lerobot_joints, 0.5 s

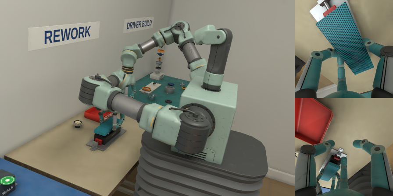R joints -40 138 20 105 -76 65 17, 463 -356 125, 0 0 -100, -100 7 0, 50, tips 0 -33 147, 29 17 147, -29 17 147. L joints 94 -8 -97 85 -119 99 58, 431 -145 63, 5 0 -100, 100 -8 5, 39, tips 0 53 146, 6 -13 140, -6 -13 140. Torso joints 291. Base. Camera -15 986 689, 24 -90 -35, -94 -30 14
{"right_j1.pos": -40.4, "right_j2.pos": 137.8, "right_j3.pos": 20.1, "right_j4.pos": 105.1, "right_j5.pos": -76.2, "right_j6.pos": 65.1, "right_j7.pos": 16.9, "right_grip.pos": 36, "right_thumb_x.pos": 0.0, "right_thumb_y.pos": -33.3, "right_thumb_z.pos": 146.7, "right_index_x.pos": 28.6, "right_index_y.pos": 16.7, "right_index_z.pos": 146.8, "right_middle_x.pos": -28.7, "right_middle_y.pos": 16.7, "right_middle_z.pos": 146.7, "left_j1.pos": 93.7, "left_j2.pos": -8.2, "left_j3.pos": -97.2, "left_j4.pos": 84.8, "left_j5.pos": -119.1, "left_j6.pos": 99.1, "left_j7.pos": 58.1, "left_grip.pos": 27, "left_thumb_x.pos": 0.0, "left_thumb_y.pos": 53.2, "left_thumb_z.pos": 146.2, "left_index_x.pos": 5.6, "left_index_y.pos": -13.4, "left_index_z.pos": 140.3, "left_middle_x.pos": -6.0, "left_middle_y.pos": -13.4, "left_middle_z.pos": 140.3, "t1.pos": 290.9, "forward.pos": 0.0, "left.pos": 0.0, "turn_left.pos": 0.0}

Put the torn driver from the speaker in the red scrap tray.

{"right_j1.pos": -42.8, "right_j2.pos": 139.0, "right_j3.pos": 26.1, "right_j4.pos": 108.0, "right_j5.pos": -79.3, "right_j6.pos": 66.4, "right_j7.pos": 24.2, "right_grip.pos": 36, "right_thumb_x.pos": 0.0, "right_thumb_y.pos": -33.3, "right_thumb_z.pos": 146.7, "right_index_x.pos": 28.9, "right_index_y.pos": 17.0, "right_index_z.pos": 146.8, "right_middle_x.pos": -28.8, "right_middle_y.pos": 16.3, "right_middle_z.pos": 146.9, "left_j1.pos": 97.6, "left_j2.pos": -2.9, "left_j3.pos": -95.1, "left_j4.pos": 91.0, "left_j5.pos": -117.0, "left_j6.pos": 101.6, "left_j7.pos": 57.6, "left_grip.pos": 17, "left_thumb_x.pos": 0.0, "left_thumb_y.pos": 9.6, "left_thumb_z.pos": 132.2, "left_index_x.pos": 1.8, "left_index_y.pos": 15.0, "left_index_z.pos": 129.4, "left_middle_x.pos": -2.3, "left_middle_y.pos": 14.0, "left_middle_z.pos": 129.4, "t1.pos": 291.2, "forward.pos": 0.1, "left.pos": -0.1, "turn_left.pos": 0.0}
